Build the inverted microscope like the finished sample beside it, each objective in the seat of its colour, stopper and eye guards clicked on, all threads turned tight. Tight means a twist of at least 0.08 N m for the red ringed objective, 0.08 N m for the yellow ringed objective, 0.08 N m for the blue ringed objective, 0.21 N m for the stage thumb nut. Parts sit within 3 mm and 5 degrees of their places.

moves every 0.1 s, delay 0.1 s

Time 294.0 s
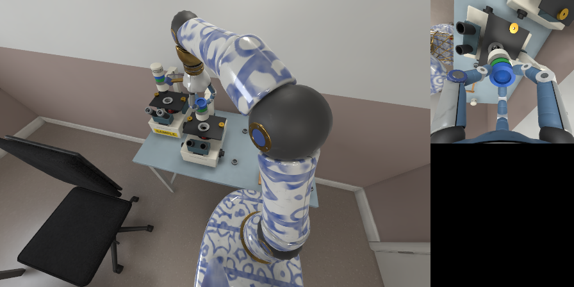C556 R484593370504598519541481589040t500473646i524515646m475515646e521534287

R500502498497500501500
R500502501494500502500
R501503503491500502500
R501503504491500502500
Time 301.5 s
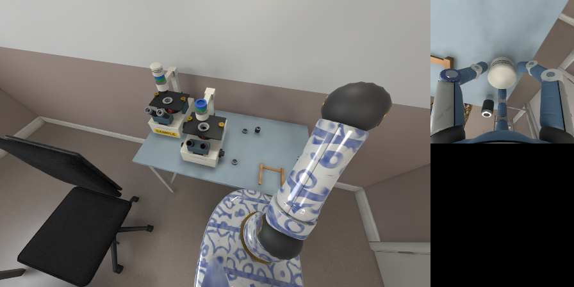C556 R616667332500600500591501458057t500464646i532518646m468518646e564546307

Rt500504500i496498500m504498500
Rt500504500m504498500
Rt500504500i496498500m504498500
Rt500499500m499500500
Rt500509497i489494496m511493496
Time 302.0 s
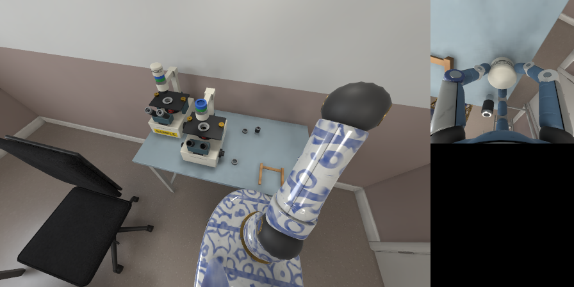C556 R616667332500600500591501458048t500468647i528516646m472516646e564546307

Rt500519493i478487490m523486490
Rt500527488i470483483m532482482
Rt500525489
hold
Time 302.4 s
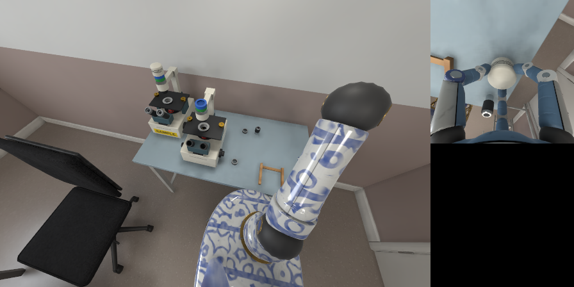C556 R616667331500600500591501458044t500470646i526515646m474516646e564546307

hold
R500492500
R498484502500499499500
R489476506500496499500
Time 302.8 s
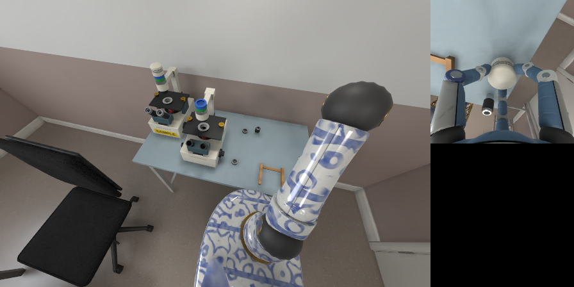C556 R616665332500600500591500459044t500470646i526515646m474516646e563546307

R479470512500493500500
R470469518501490500500
R464472522501488500500
R461473524501486500500
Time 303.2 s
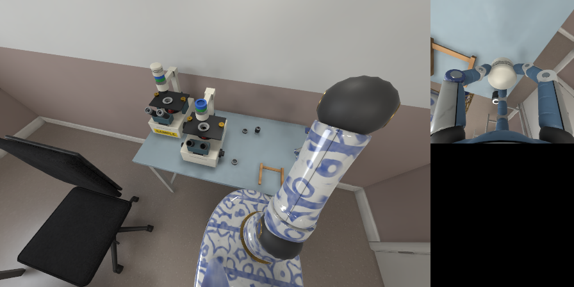C556 R606652338501600502595500470044t500470646i526515646m474516646e555539301

R460473524502486500500
R460473523502486499500
R460473522501486499500
R459473521501486500500
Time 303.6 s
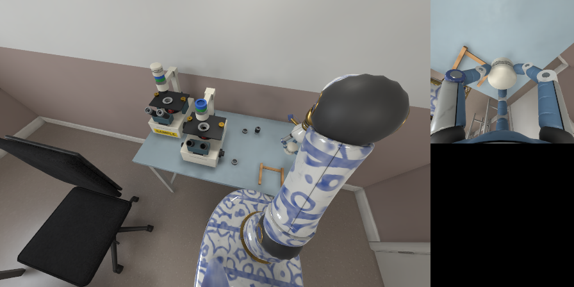C556 R588640349502600504600498491044t500470646i526515646m474516646e546534292

R459472520502486500500
R459472518502486499500
R458472517501485499500
R458472517501485499500
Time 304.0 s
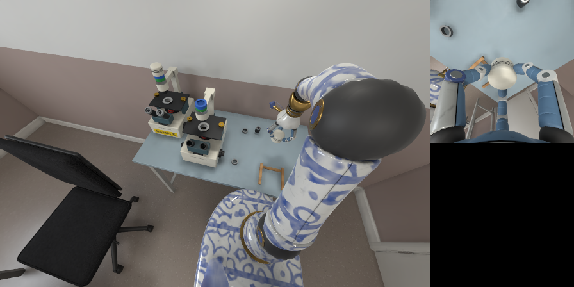C556 R570628357503600507599496513044t500470646i526515646m474516646e541531285

R458472516501486499500
R457471514502486499500
R457471512502485499500
R457472510501485499500
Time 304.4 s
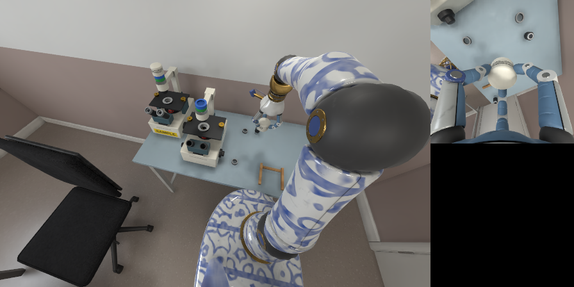C556 R551615364503599510594493535044t500470646i526515646m474516646e538530281

R457472508501485499500
R456471507501485499500
R455471506501485498500
R456471505501485498500
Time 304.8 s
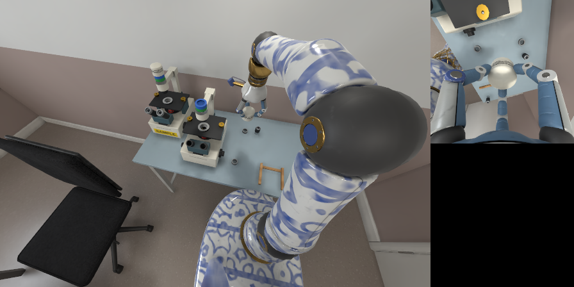C556 R532602368504599512583490555044t500470646i526515646m474516646e535530280

R456471504502485498500
R456471502502486498500
R455472500501486498500
R455472499501485498500
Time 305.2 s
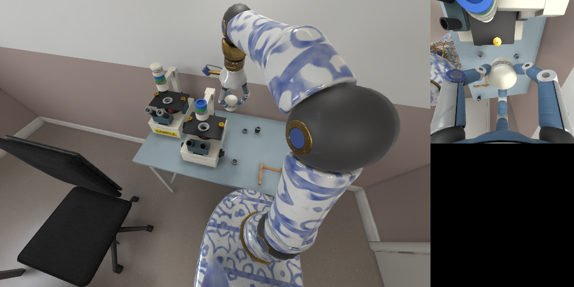C556 R512589370505599515568486572044t500470646i526515646m474516646e531530281

R456471498501485497500
R457472498501486497500
R459475498501487498500
R468483499501489499500
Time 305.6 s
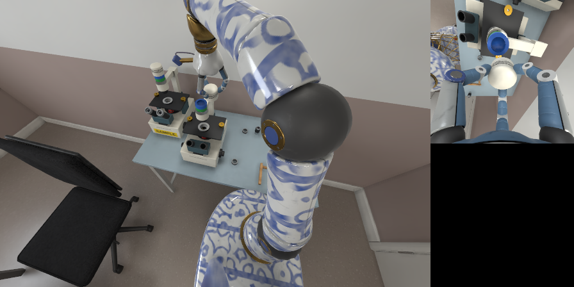C556 R490576369505598518548482586044t500470646i526515646m474516646e523534287

R478492499500492499500m530481482
R489499500
R496504500500499500500
R500504500
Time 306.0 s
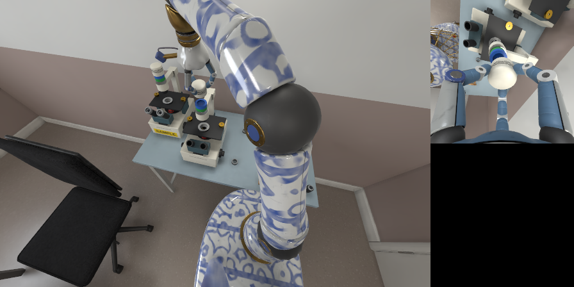C556 R484574369505598518541481589044t500470646i526515646m474515646e520535290

R500502500
R500501500
hold
R501500500
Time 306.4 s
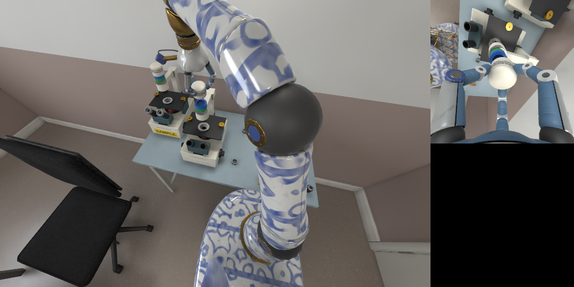C556 R484575369505598518541481589044t500470646i526515646m474515646e520535289

hold
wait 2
R500506500501500500500
R501514499
R501516499
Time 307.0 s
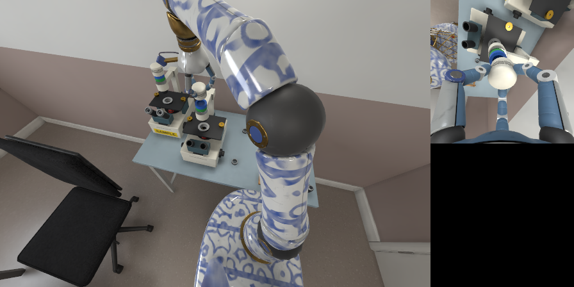C556 R484578369505598519541481589044t500470646i526515646m474515646e521535289

R501515499
R501512500
R501508500
R500505499
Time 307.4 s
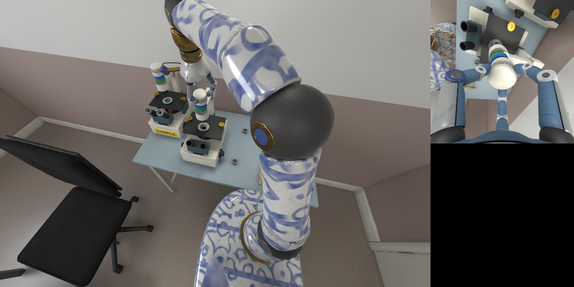C556 R484584369505598519541480589044t500470646i526515646m474515646e522534287

R499503497
R499503497499500500500
R500502498497500500500
R501502502494500501500
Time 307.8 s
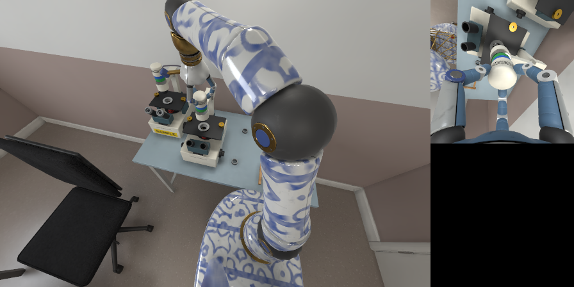C556 R484585368505598517541482589044t500470646i526515646m474515646e522534287

R501502505492500502500
R502503506492500503500
R502504506493500502500
R501505504495500501500
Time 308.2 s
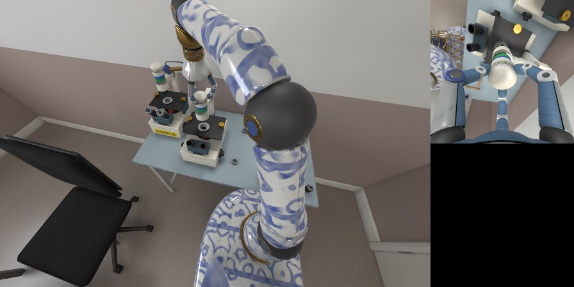C556 R485586369502600507542493591044t500470646i526515645m474515646e520536292

R500506503
R500505501500500500500
hold
hold
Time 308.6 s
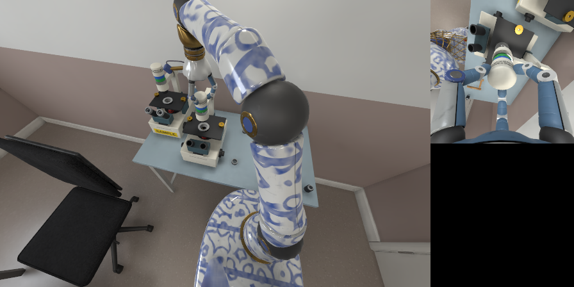C555 R484586370501600505542495591044t500470646i526515645m474515645e520538295

R500503501
R500502500t500518493i477488490m523486489
Rt500506498i492496497m508495497
Rt500499500i501500500m500500501
Rt500499500i501500500m499500500
Rt500499500i501500500m499501500
Rt500498500i501501500m499501500
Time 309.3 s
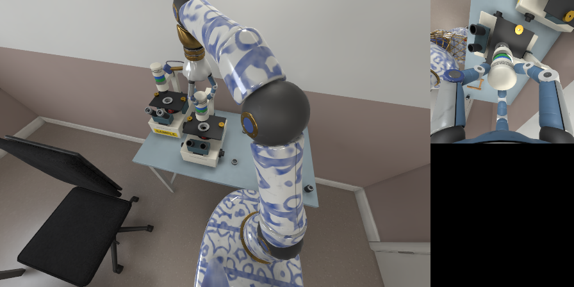C556 R484586369501600505542495591048t500468646i528516645m472516646e520538295

Rt500494500i505503500m496503500
Rt500492500i508505500m493504500
Ri506504501
Rt500497501
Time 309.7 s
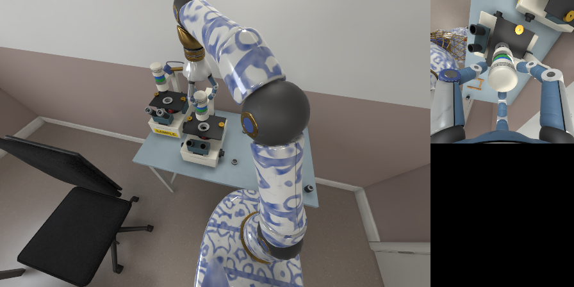C556 R485587369501600505542495591061t500461646i533519646m467519646e520538295

hold
hold
R500492500
R500482500
R501470499
